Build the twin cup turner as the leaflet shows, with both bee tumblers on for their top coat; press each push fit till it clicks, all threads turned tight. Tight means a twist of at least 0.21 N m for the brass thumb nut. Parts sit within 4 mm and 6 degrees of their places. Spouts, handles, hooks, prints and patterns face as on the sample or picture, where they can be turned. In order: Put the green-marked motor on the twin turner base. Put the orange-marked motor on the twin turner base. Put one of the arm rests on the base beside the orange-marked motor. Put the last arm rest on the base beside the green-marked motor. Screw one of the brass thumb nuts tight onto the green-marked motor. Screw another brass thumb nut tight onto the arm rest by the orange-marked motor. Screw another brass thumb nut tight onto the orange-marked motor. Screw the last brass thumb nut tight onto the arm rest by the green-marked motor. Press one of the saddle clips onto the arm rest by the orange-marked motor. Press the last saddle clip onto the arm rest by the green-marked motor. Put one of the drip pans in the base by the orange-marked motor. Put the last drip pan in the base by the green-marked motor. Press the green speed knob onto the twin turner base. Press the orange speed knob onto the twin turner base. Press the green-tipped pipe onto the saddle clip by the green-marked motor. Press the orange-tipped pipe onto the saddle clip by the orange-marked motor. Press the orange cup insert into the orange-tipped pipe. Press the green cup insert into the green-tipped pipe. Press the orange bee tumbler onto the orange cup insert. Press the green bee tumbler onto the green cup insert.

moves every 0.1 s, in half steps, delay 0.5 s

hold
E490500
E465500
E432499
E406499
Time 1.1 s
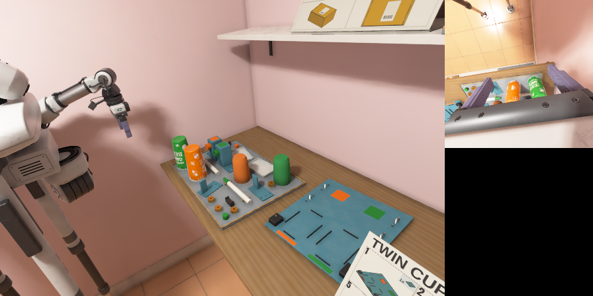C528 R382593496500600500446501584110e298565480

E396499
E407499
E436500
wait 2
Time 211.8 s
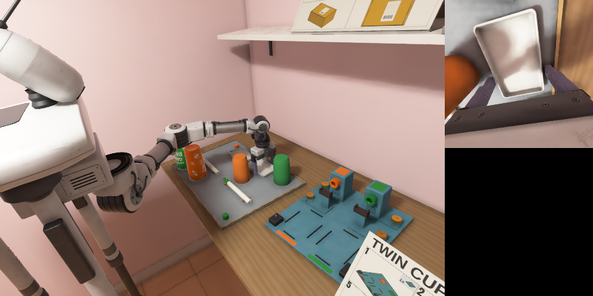C528 R526667502500600500582500557100e437601485

hold
R500500500500500500497
hold
hold
hold
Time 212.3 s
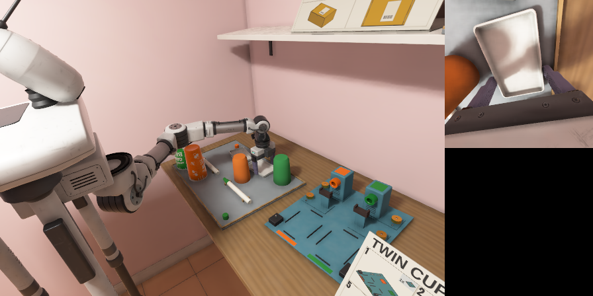C528 R526667502500600500582500557094e437601485

hold
R500476500
R500448497
R500418494500498500500
R500400492500494500500e498446496
R502388486500484500500e500434492
R503384476500472500500
R505396461500464500500
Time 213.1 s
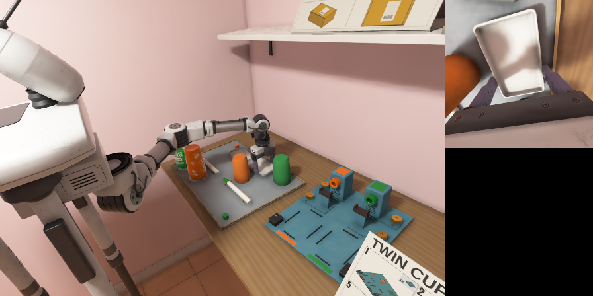C528 R526664502500600500582500557090e437600485

R507412450500458500500
R512436436500456500500e510456485
R517456421500456500500e513464485
R526478405500454500500e523474483
R532494395499450501500e534480480
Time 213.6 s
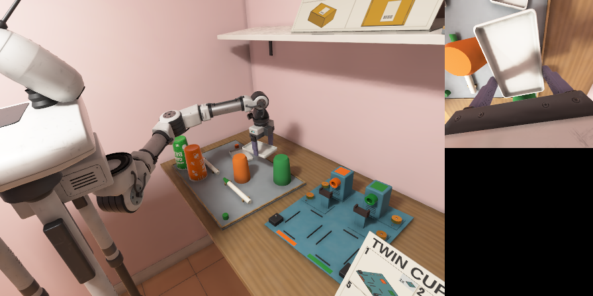C528 R526636498500600500572500569090e437586484

R538506392499448501500e543486476
R541514394500448500500e547490475
R542522396500448500500e552496472
R541528397500448500500e554500470
R540534399499448499500e552502469
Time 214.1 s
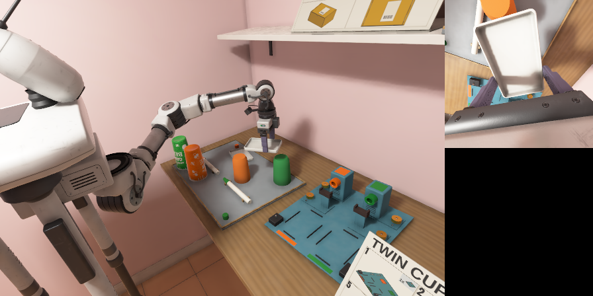C528 R531623477500600500538500592090e440576480

R538542400499448499500e555506466
R536548403500448500500e553512464
R531556405500450500500e550516465
R525570412500454500500e548524468
R518582422499462499500e544530472
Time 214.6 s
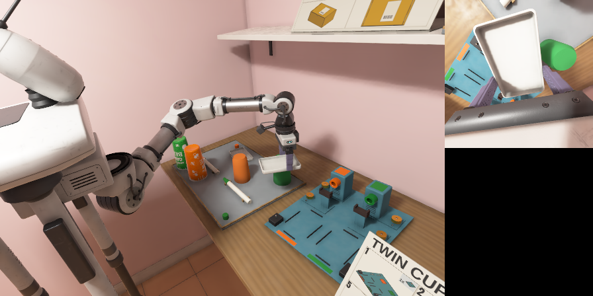C528 R542629449500600500491500600090e453574473

R511588443499476499500e533536481
R506584463e525538487
R503568481500498500500
R502548491
R500524497
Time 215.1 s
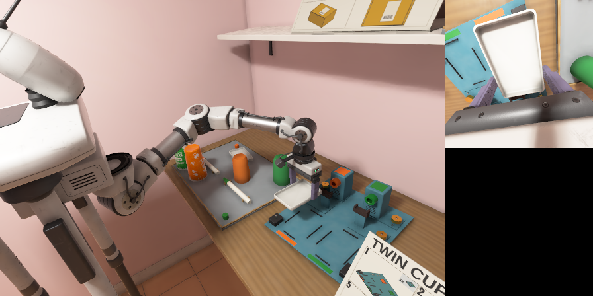C528 R550644424499600500448499586090e467577463

R500508500
hold
hold
R500502500497500503500
R500504500496500504500
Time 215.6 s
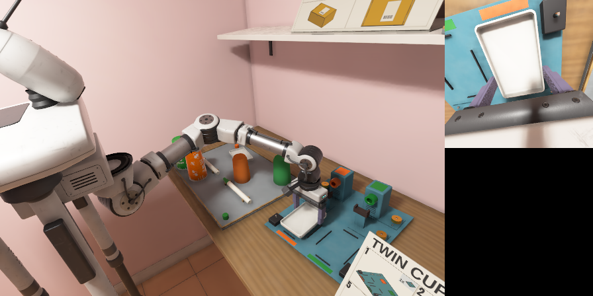C528 R551663416499600500442500581090e474586460

R500508500
R500508500499502501500
R500508500
R500506500
R500506500
R500506500
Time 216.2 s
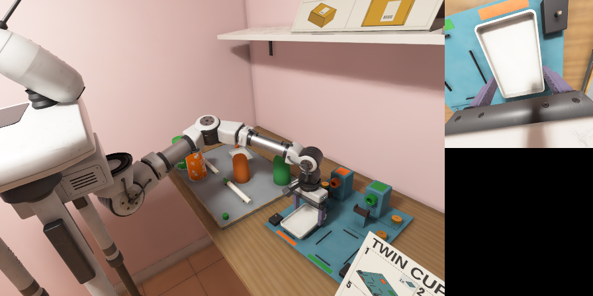C528 R551664416498600499442500581090e474588460

R500506500
R500504500
hold
hold
R500500500500500500514
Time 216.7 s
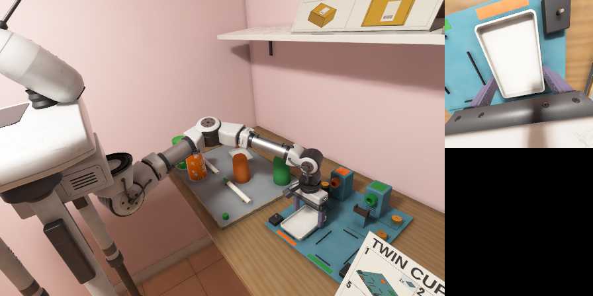C528 R551666416497600498443500582090e474589460

hold
hold
hold
hold
hold
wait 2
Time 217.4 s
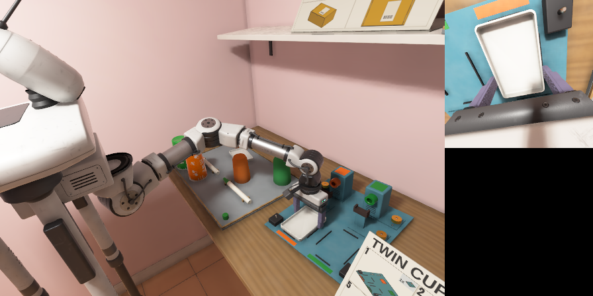C528 R551667416497600498443500582090e474590460

R499476504
R496448510e488466505
R489424525
R481414542500498500500
R470416567500496500500
R461424589500492500500e437456540
R455440602500480500500e430460542
